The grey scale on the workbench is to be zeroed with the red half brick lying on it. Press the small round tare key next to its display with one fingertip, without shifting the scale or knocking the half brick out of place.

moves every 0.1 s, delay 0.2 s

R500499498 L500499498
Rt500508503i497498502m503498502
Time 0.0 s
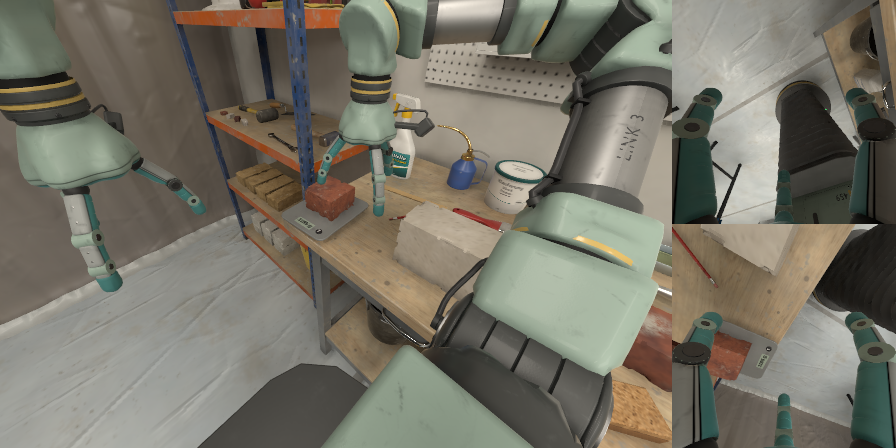C539 R513563352500600500428500431142t500418647i571541647m429541647e580504327 L433558312500600500572500569142t500582647i571459647m429459647e400514251

Rt500537510i482491507m517490507
Rt500568507i463482510m536479510
Rt500589489i452477507m546473507
Rt500575476i457479502m541476502
Rt500543479i474487499m525485499
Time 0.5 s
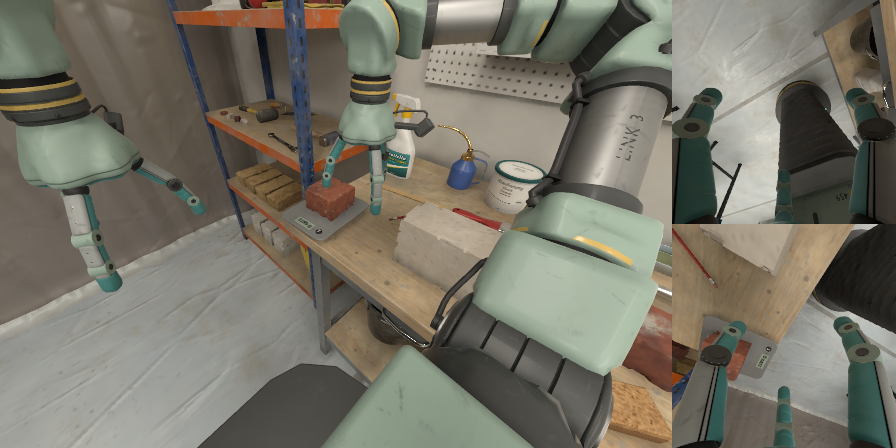C539 R513563352500600500428500431098t500455657i554533653m445532653e579504327 L433558312500600500572500569142t500582647i571459647m429459647e400514251

Ri491496499m508495499
Rt500505496i502501500m502499499
Rt500497502i495495492m504498491
Rt500480512i496494474m505497475
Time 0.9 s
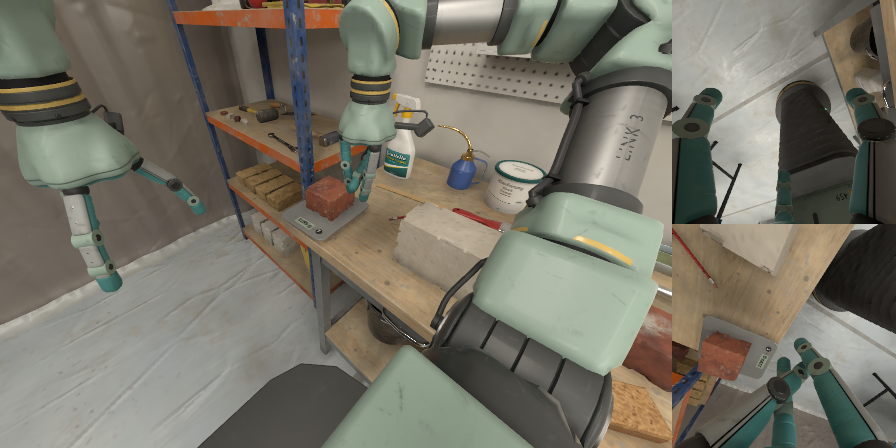C539 R513563352500600500428500431029t500528635i515514656m483509656e579504327 L433558312500600500572500569142t500582647i571459647m429459647e400514251

Rt500473514i498495458m500501459
Rt500480508i508501463m494504464
Rt500483507
Rt500494502i503503493m498503493
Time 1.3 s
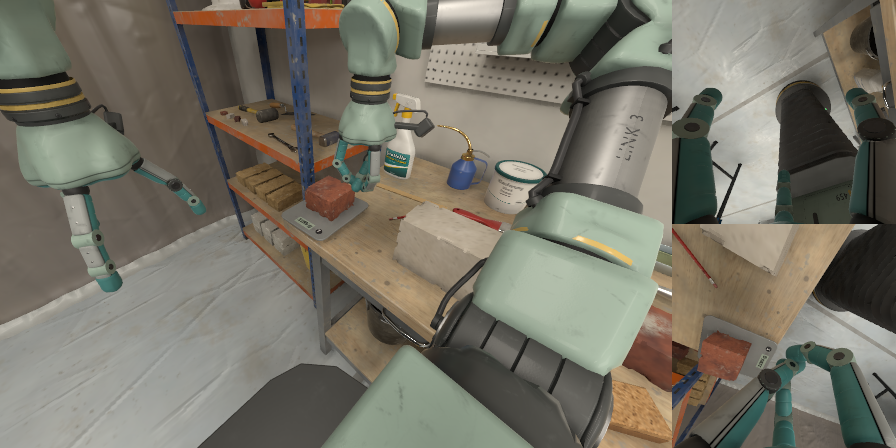C539 R513563352500600500428500431014t500519639i512505633m488504633e579504327 L433558312500600500572500569142t500582647i571459647m429459647e400514251

Rt500495501i502502497m498501497
R500498499
R492499502501500499500
R480501506502499498500i500500499m500500499
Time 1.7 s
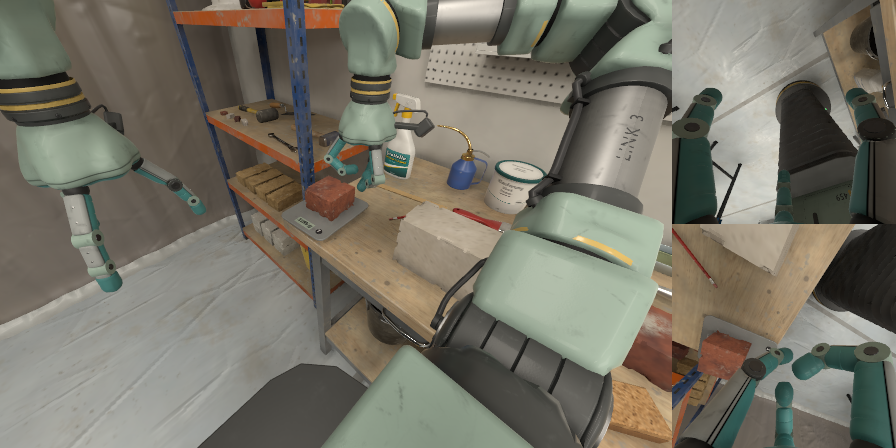C539 R513563352500600500428500431010t500503646i516509611m484509610e579504327 L433558312500600500572500569142t500582647i571459647m429459647e400514251

R464507512503498497500
R451513518504498496500
R446523521505497496500
R448532521506497496500
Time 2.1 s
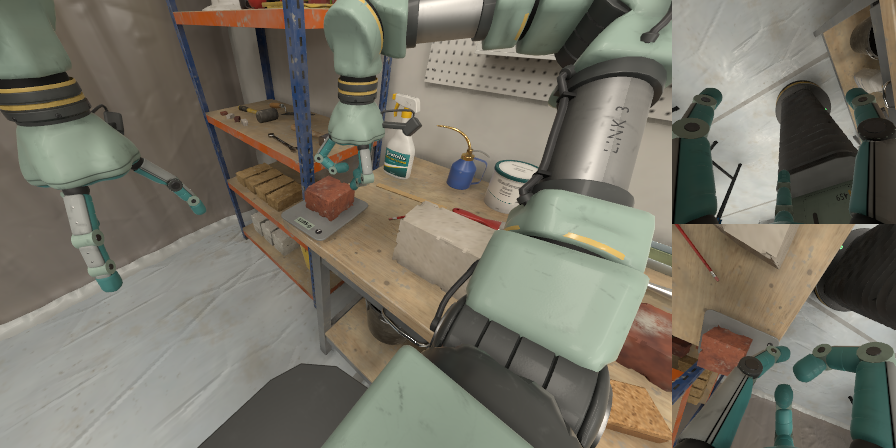C539 R507564354502600502428502430009t500500647i517510609m483509608e572501329 L432558312500600500572500569142t500582647i571459647m429459647e400514251

R459541518506497496500e449515527
R472546514506498496500e461525528
R485546510505498497500
R494541506504498498500
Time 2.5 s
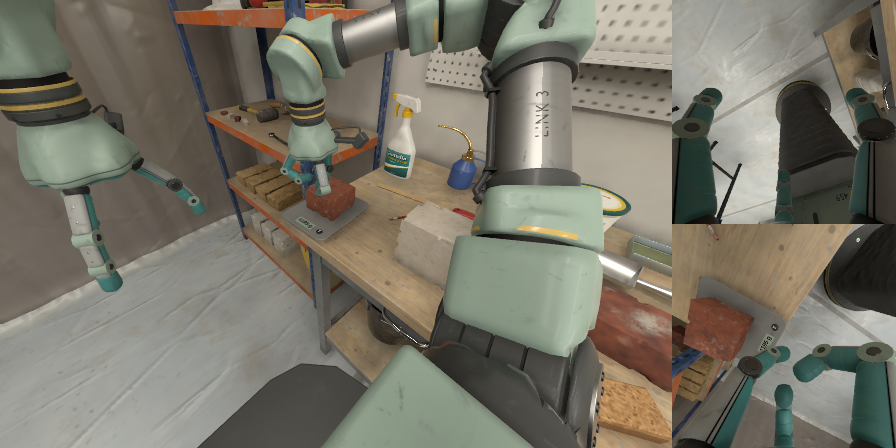C539 R490575362508599507431511428009t500500647i517510608m483509608e551499337 L433558312500600500572500569142t500582647i571459647m429459647e401514251

R498527502
R500513499
R500503498501500500500
hold
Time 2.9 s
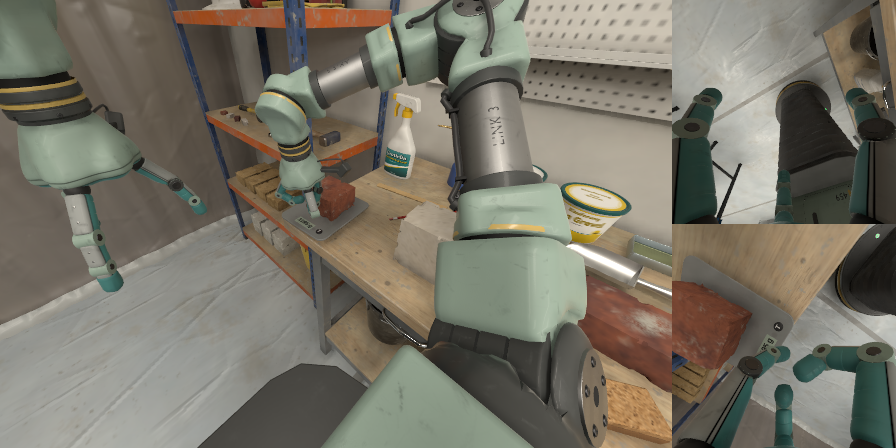C539 R486590366512599512433517427009t500500647i517510608m483509608e544506343 L433558312500600500572500569142t500582647i571459647m429459647e401514251

hold
R500498499
hold
R501501501
R506513507
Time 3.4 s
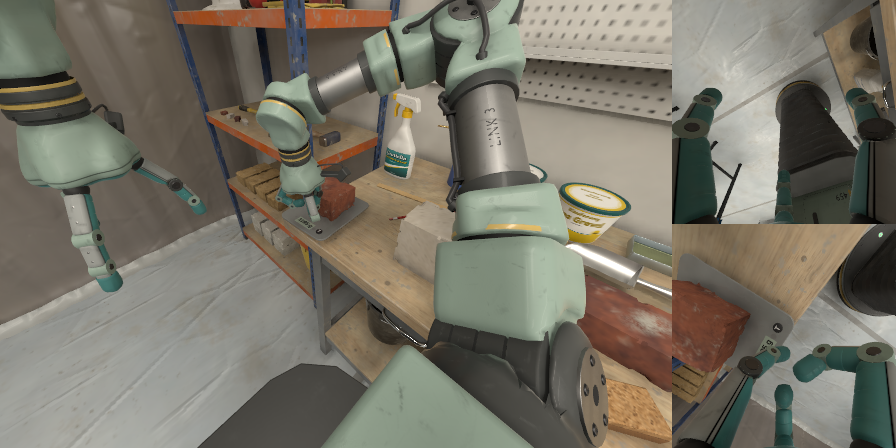C539 R486591366512598513433517428009t500500647i517510608m483509608e543507344 L433558312500600500572500569142t500582647i571459647m429459647e401514251

R511526513
R512533513
R509532510
R504524505
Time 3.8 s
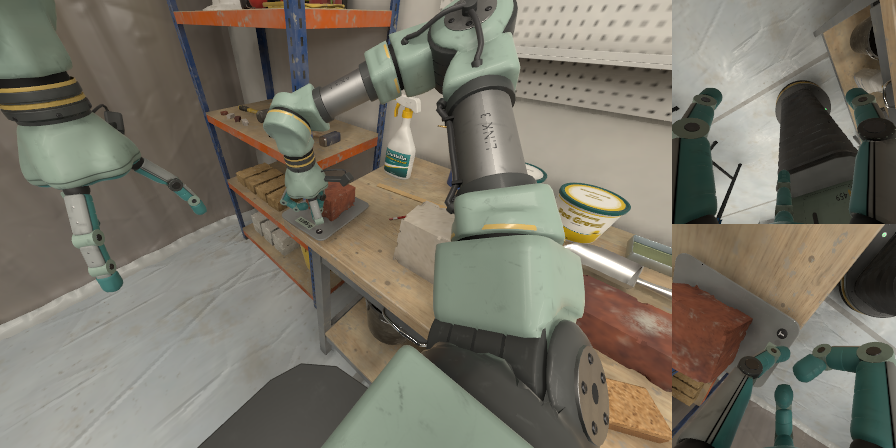C539 R488597369512598513433517428009t500500647i517510608m483509608e544509346 L433558312500600500572500569142t500582647i571459647m429459647e401514251

R502516500
R500509498
R500507498
R500505499
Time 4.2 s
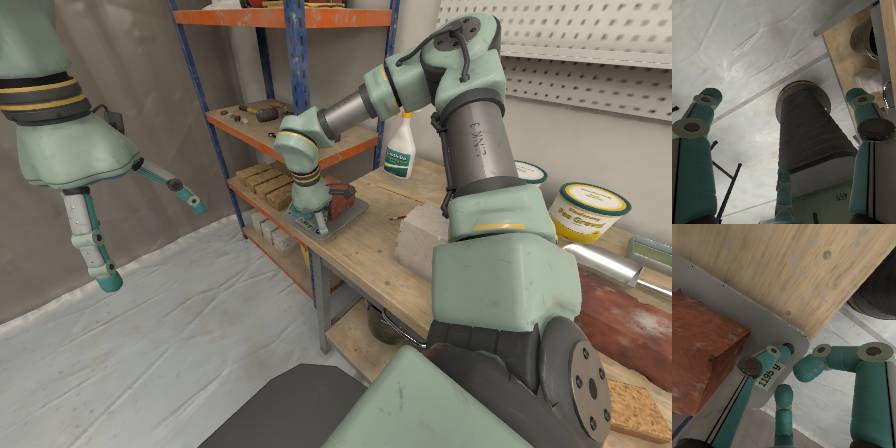C539 R490606371512598513433517428009t500500647i517510608m483509608e544514348 L433558312500600500572500569142t500582647i571459647m429459647e401514251

hold
R500495499
R500487498
R499476497e502492496
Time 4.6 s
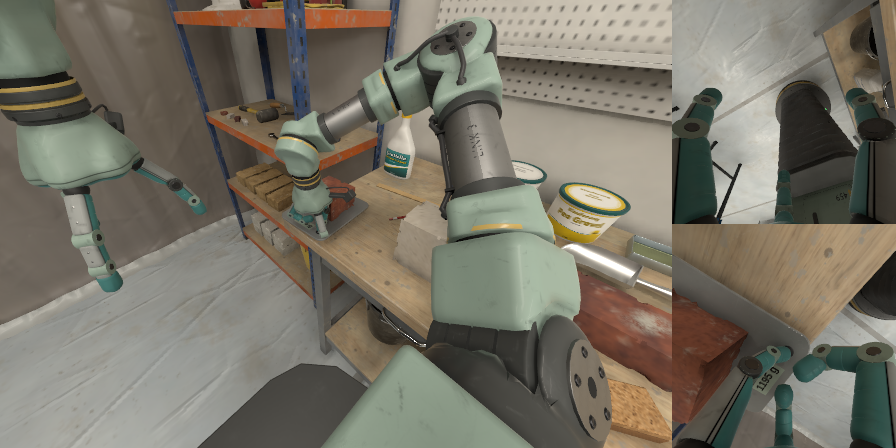C539 R490607371512598513433518428009t500500646i517510608m483509608e543515349 L433558312500600500572500569142t500582647i571459647m429459647e401514251

R498467496e503488493
R497459494
R496453493
R494451492
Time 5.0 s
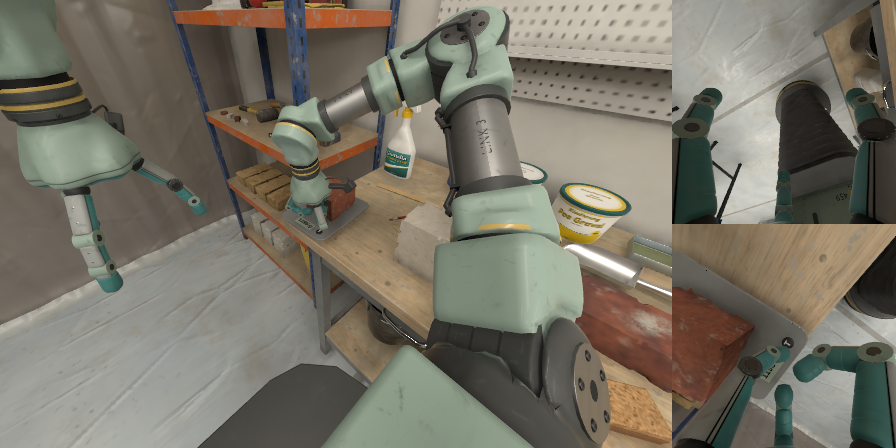C539 R490599371512598513433517428009t500500647i517510608m483509608e545513347 L433558312500600500572500569142t500582647i571459647m429459647e401514251

R493453492
R494458492e498487492
R495465493e499495496
R498478495e499500500
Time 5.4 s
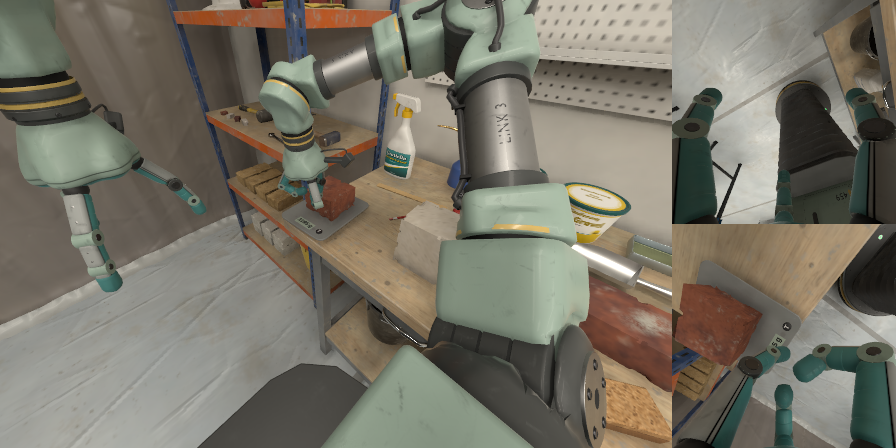C539 R488583369511598513433517428009t500500647i517510608m483509608e546504342 L433558312500600500572500569142t500582647i571459647m429459647e401514251

hold
hold
hold
hold
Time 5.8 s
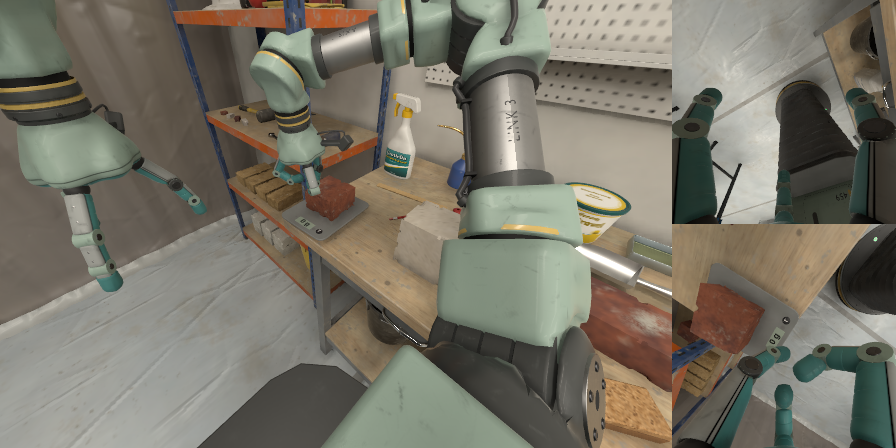C539 R487576367512598513433517428009t500500647i517510608m483509608e546503340 L433558312500600500572500569142t500582647i571459647m429459647e401514251

hold
R500498498
R500497497
hold
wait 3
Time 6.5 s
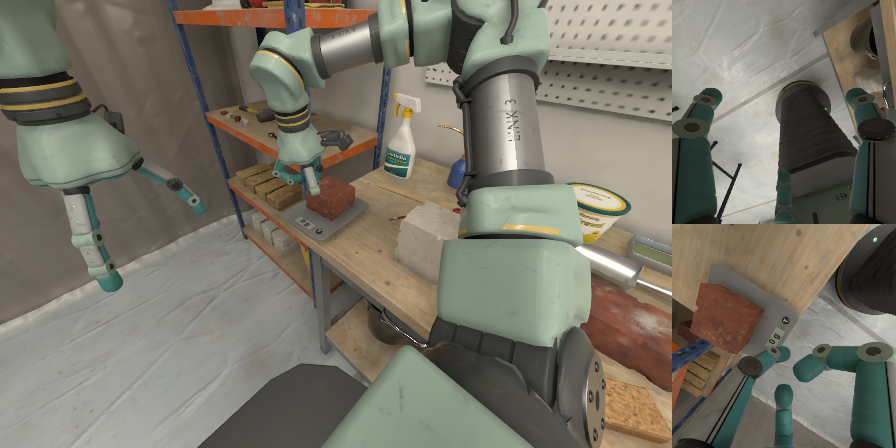C539 R487576367512598513433517428009t500500647i517510608m483509608e546502340 L433558312500600500572500569142t500582647i571459647m429459647e401514251

Rt500488504i503502511m497502511
Rt500462509i517510531m483510531
Rt500441505i540523537m460523537
Rt500438496i548527524m452528524
Rt500459493i533519508m467519508
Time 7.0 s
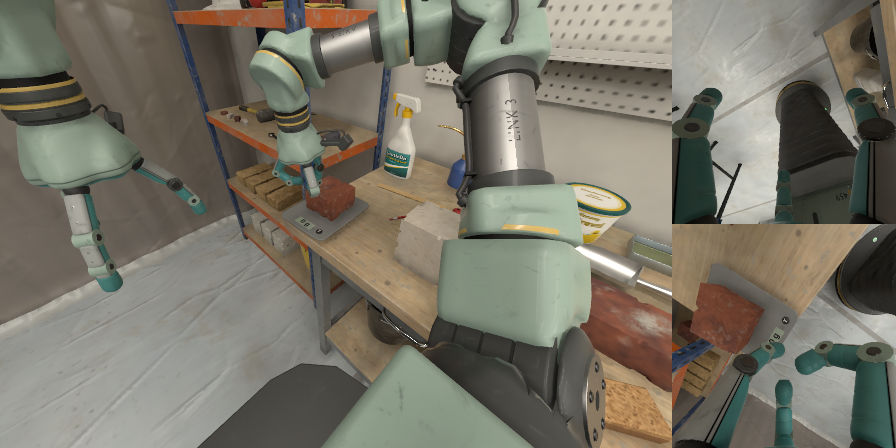C539 R487576367512598513433517428026t500485652i521512623m479512623e546502340 L433558312500600500572500569142t500582647i571459647m429459647e401514251

Rt500476493i518511499m482511499
hold
hold
hold
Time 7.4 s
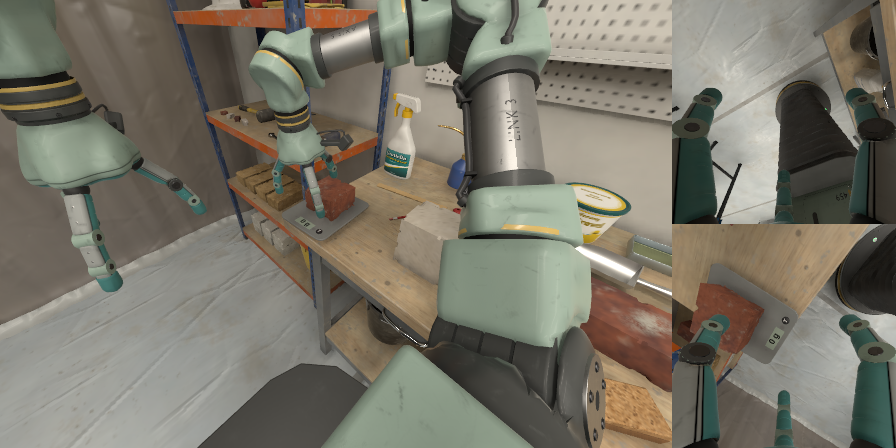C539 R487576367512598513433517428139t500422649i567539648m433539647e546502340 L433558312500600500572500569142t500582647i571459647m429459647e401514251

hold
hold
hold
hold
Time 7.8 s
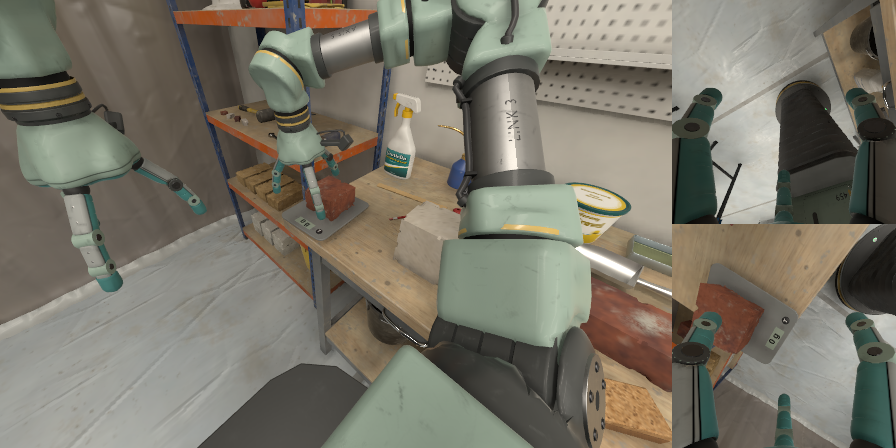C539 R487576367512598513433517428142t500417646i571541647m429541647e546502340 L433558312500600500572500569142t500582647i571459647m429459647e401514251

hold
hold
hold
hold
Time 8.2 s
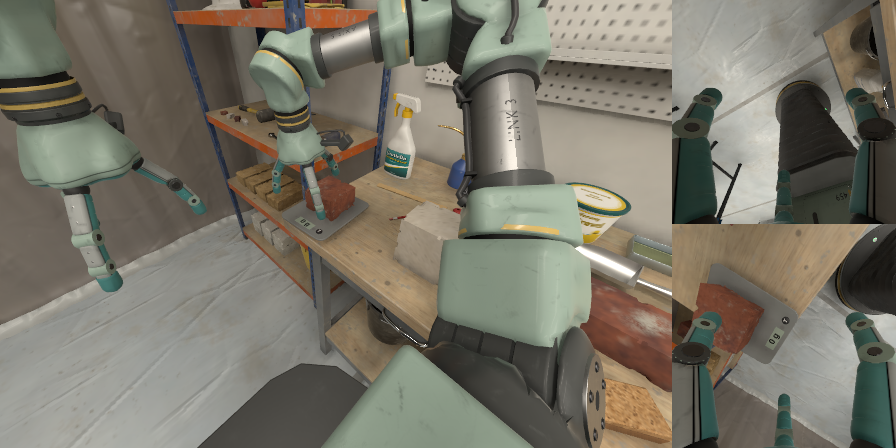C539 R487576367512598513433517428142t500417646i571541647m429541647e546502340 L433558312500600500572500569142t500582647i571459647m429459647e401514251

hold
hold
hold
hold
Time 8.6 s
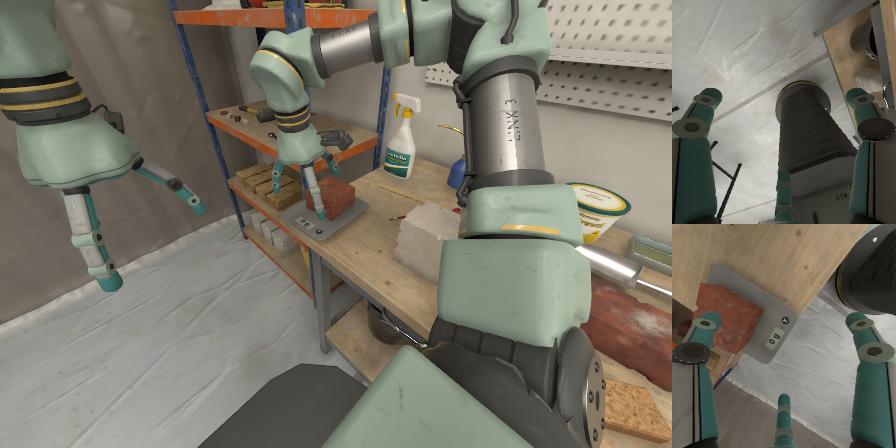C539 R487576367512598513433517428142t500417646i571541647m429541647e546502340 L433558312500600500572500569142t500582647i571459647m429459647e401514251

done
